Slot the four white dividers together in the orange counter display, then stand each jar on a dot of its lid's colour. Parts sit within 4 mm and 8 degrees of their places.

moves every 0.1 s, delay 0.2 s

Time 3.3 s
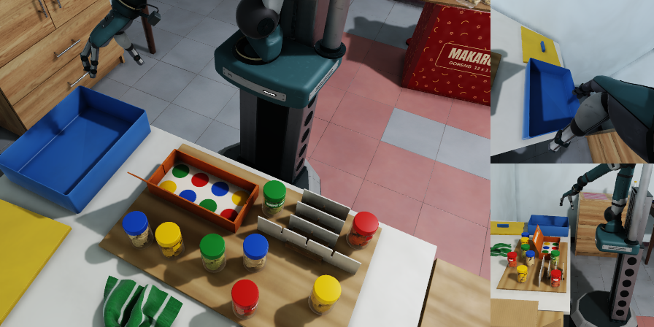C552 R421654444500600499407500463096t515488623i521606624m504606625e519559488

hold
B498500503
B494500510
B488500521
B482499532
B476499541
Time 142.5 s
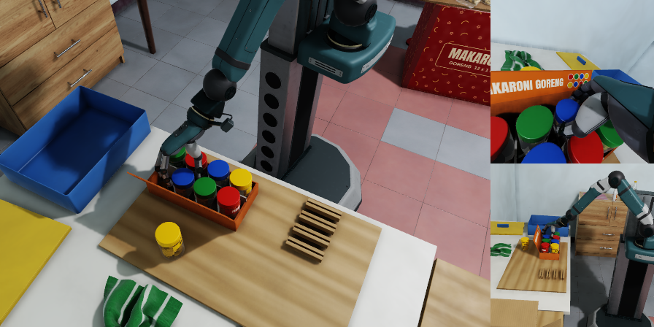C552 R463691387506592460404495473051t516513625i522579626m504579626e532582459

Rt500499500i500502500
hold
hold
R500498500
R500490500
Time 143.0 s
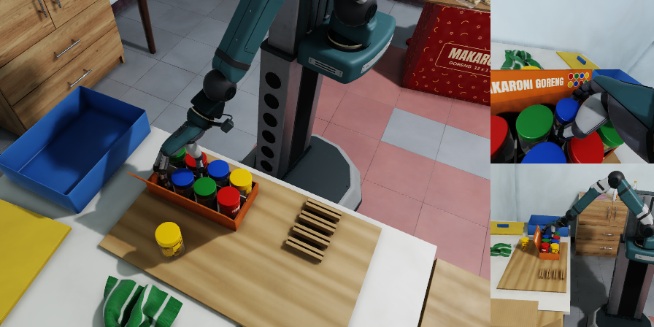C552 R463691387506592460404495473062t515508625i521585626m504585626e532582459

R500480500t500499500i500501500m500502500
R500470497501499500500
R499463492501498500500
R497462479501497500500
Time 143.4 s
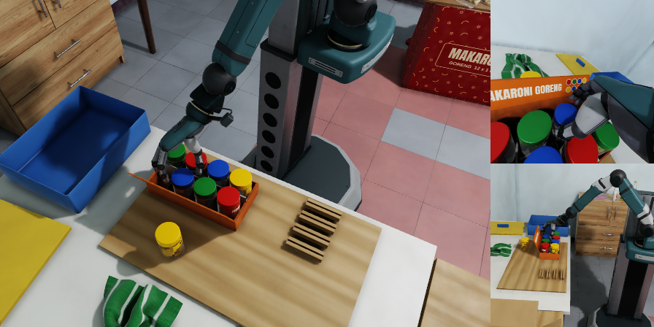C552 R463685387506592461404495473063t515508625i522586626m504586626e534580461

R496465467502495500500
R495475457503493501500
R494485451503492501500
R494497449503492501500
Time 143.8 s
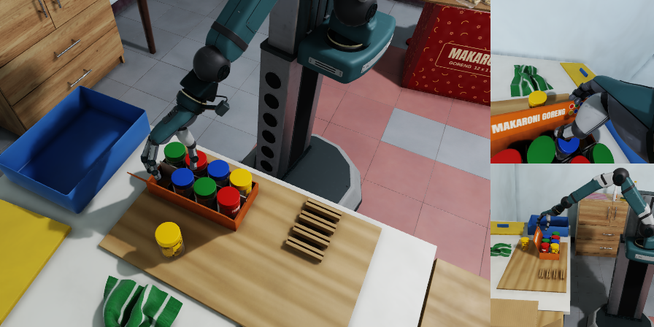C552 R461669376508593464406496467064t515507625i522586626m504587626e537577462

R494508452503493501500
R496522462502495501500
R498532474501496501500
R499530486
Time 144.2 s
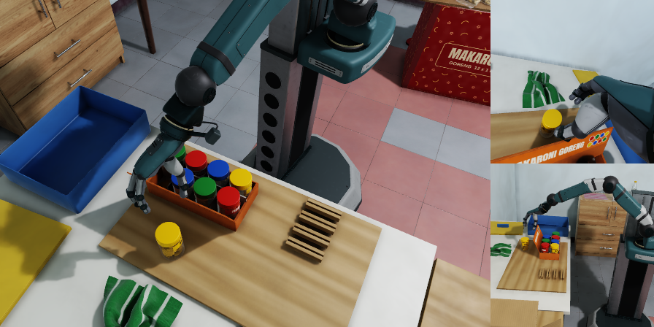C552 R458670355511595470410497456064t515507625i522586626m504587626e532589450

R499523495
R500512499
hold
hold
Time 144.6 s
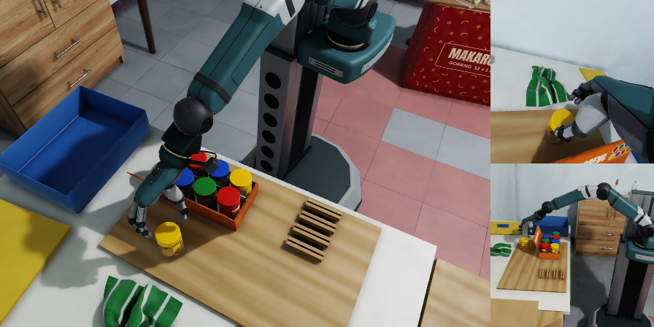C552 R458681350512595471411497454064t515507625i522586626m504587626e529599444

hold
R500508500
R500517500
R500521500
R500520500t500505500i500496500m500494500
